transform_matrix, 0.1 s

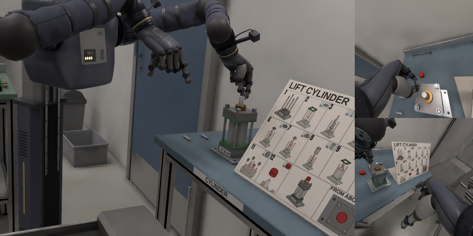R 468 -108 254, 1 26 -97, 100 -5 0, 72, tips 15 -12 123, 15 106 124, 6 44 74, -10 40 66, -21 39 60. L 594 151 191, 21 -3 -98, -14 -99 0, 1, tips 15 -35 124, 17 -57 126, 7 -45 63, -10 -42 56, -22 -42 51. Base. Camera 985 -1028 427, -45 86 -26, 87 48 9
right matrix: 0.050 0.999 0.014 0.468 0.965 -0.052 0.259 -0.108 0.259 0.001 -0.966 0.254; gripper: 0.072; thumb: 0.015 -0.012 0.123; index: 0.015 0.106 0.124; middle: 0.006 0.044 0.074; ring: -0.010 0.040 0.066; little: -0.021 0.039 0.060
left matrix: 0.968 -0.141 0.207 0.594 -0.137 -0.990 -0.032 0.151 0.210 0.003 -0.978 0.191; gripper: 0.001; thumb: 0.015 -0.035 0.124; index: 0.017 -0.057 0.126; middle: 0.007 -0.045 0.063; ring: -0.010 -0.042 0.056; little: -0.022 -0.042 0.051
base: 0.000 0.000 0.000

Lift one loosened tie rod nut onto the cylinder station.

right matrix: 0.050 0.999 0.015 0.468 0.964 -0.052 0.259 -0.108 0.259 0.001 -0.966 0.254; middle: 0.006 0.043 0.075; ring: -0.010 0.041 0.066; little: -0.021 0.039 0.061
left matrix: 0.968 -0.141 0.208 0.593 -0.138 -0.990 -0.033 0.151 0.210 0.003 -0.978 0.192; thumb: 0.018 -0.051 0.118; index: 0.019 -0.040 0.119; ring: -0.011 -0.043 0.056; little: -0.022 -0.042 0.050
